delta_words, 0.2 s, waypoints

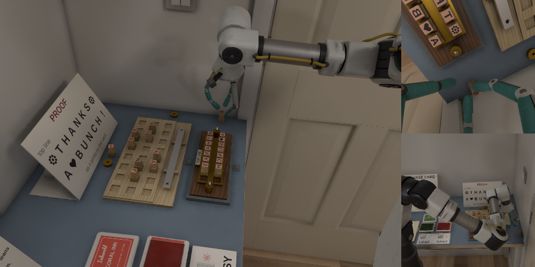R 96 595 847, 1 97 25, -43 -22 88, 23, tips 0 -27 199, 12 7 199, -12 7 199. Base. Camera 691, 3 64 77, 100 -5 0

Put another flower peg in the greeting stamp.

R right 4 down 7 away 36 tipaway 7 cw 25 tipleft 8 open 1t500500500i500500500m500500500 B500500500
